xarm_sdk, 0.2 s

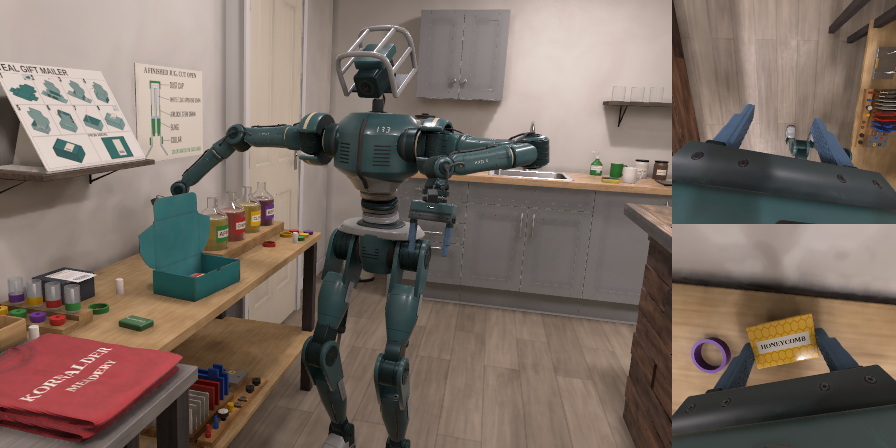R 170 -790 36, 12 -23 -97, -86 -51 1, 79. L 437 329 221, 21 0 -98, -1 -100 0, 76. Base. Camera 1818 753 574, -88 -44 -20, -45 89 4
right.set_servo_cartesian([170.5, -789.6, 36.1, 179.3, -14.8, -59.4])
right.set_gripper_position(614)
left.set_servo_cartesian([437.3, 328.6, 221.3, -179.7, -12.3, -0.9])
left.set_gripper_position(591)
base.move(0.0, 0.0, 0.0)

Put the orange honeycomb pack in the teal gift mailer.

right.set_servo_cartesian([171.1, -790.4, 61.1, 179.4, -14.9, -59.5])
right.set_gripper_position(539)
left.set_servo_cartesian([437.0, 328.8, 221.1, -179.7, -12.3, -0.9])
base.move(0.0, 0.2, 0.0)
